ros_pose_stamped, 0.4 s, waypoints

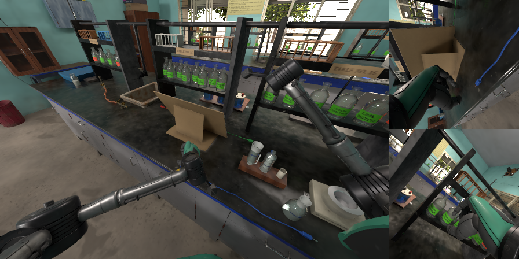R 552 -416 357, 38 -45 -81, 62 -53 58, 15, tips 15 25 124, 15 68 126, 6 43 75, -10 40 66, -22 39 60. L 459 -11 102, 45 55 -71, -77 64 1, 16, tips 15 -25 124, 15 -68 126, 6 -44 75, -10 -40 66, -21 -39 60. Base. Head -8 38. Camera 96 -13 558, 77 -11 -63, -14 -99 0
right_pose: {position: {x: 0.5516, y: -0.4160, z: 0.3567}, orientation: {x: 0.871, y: 0.383, z: 0.087, w: 0.294}}
right_gripper: {position: 0.0151}
right_thumb: {thumb_x: 0.0147, thumb_y: 0.0254, thumb_z: 0.1245}
right_index: {index_x: 0.0148, index_y: 0.0677, index_z: 0.1259}
right_middle: {middle_x: 0.0062, middle_y: 0.0435, middle_z: 0.0746}
right_ring: {ring_x: -0.0097, ring_y: 0.0404, ring_z: 0.0661}
right_little: {little_x: -0.0215, little_y: 0.0394, little_z: 0.0597}
left_pose: {position: {x: 0.4587, y: -0.0109, z: 0.1023}, orientation: {x: -0.391, y: 0.837, z: 0.165, w: 0.346}}
left_gripper: {position: 0.0157}
left_thumb: {thumb_x: 0.0147, thumb_y: -0.0251, thumb_z: 0.1244}
left_index: {index_x: 0.0151, index_y: -0.0680, index_z: 0.1257}
left_middle: {middle_x: 0.0064, middle_y: -0.0436, middle_z: 0.0745}
left_ring: {ring_x: -0.0097, ring_y: -0.0401, ring_z: 0.0657}
left_little: {little_x: -0.0211, little_y: -0.0392, little_z: 0.0596}
base: {forward: 0.0000, left: 0.0000, turn_left: 0.000}
head: {pan: -0.139, tilt: 0.662}

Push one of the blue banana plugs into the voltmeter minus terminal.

right_pose: {position: {x: 0.5518, y: -0.4156, z: 0.3568}, orientation: {x: 0.871, y: 0.383, z: 0.087, w: 0.294}}
right_gripper: {position: 0.0154}
right_thumb: {thumb_x: 0.0147, thumb_y: 0.0253, thumb_z: 0.1245}
right_index: {index_x: 0.0145, index_y: 0.0681, index_z: 0.1259}
right_middle: {middle_x: 0.0061, middle_y: 0.0434, middle_z: 0.0746}
right_little: {little_x: -0.0213, little_y: 0.0394, little_z: 0.0598}
left_pose: {position: {x: 0.4591, y: -0.0126, z: 0.0671}, orientation: {x: -0.391, y: 0.837, z: 0.165, w: 0.346}}
left_gripper: {position: 0.0154}
left_thumb: {thumb_x: 0.0148, thumb_y: -0.0252, thumb_z: 0.1244}
left_index: {index_x: 0.0147, index_y: -0.0678, index_z: 0.1257}
left_middle: {middle_x: 0.0064, middle_y: -0.0435, middle_z: 0.0745}
left_little: {little_x: -0.0209, little_y: -0.0392, little_z: 0.0597}
base: {forward: 0.0000, left: 0.0001, turn_left: 0.000}
